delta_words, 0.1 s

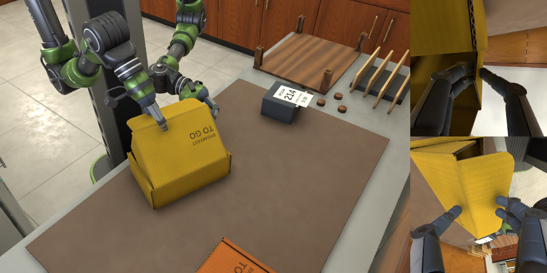R -122 528 635, 23 95 22, -50 -8 86, 56, tips 0 -37 146, 12 36 147, -12 36 146. L 6 604 695, 37 22 -90, 93 -18 34, 0, tips 0 8 144, 12 -8 146, -12 -6 145. Base. Camera 733, 0 68 73, 100 0 0

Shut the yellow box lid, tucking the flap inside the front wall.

R right 2 down 8 away 3 tipaway 0 open 1t500500500i500500500m500500500 L down 2 tipaway 0t500480489i500528483m500502500 B500500500
